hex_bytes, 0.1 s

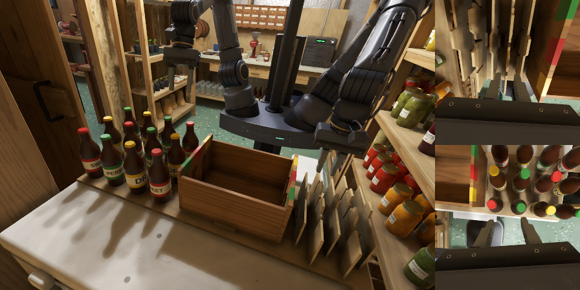R -114 212 684, -6 95 -29, -98 0 19, 49. L 313 336 436, 0 100 0, -93 0 36, 23. Base. Camera 500, 3 53 85, 100 -5 0

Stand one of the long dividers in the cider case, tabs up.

8008008008008008008D38487FC894800800800C98800800800
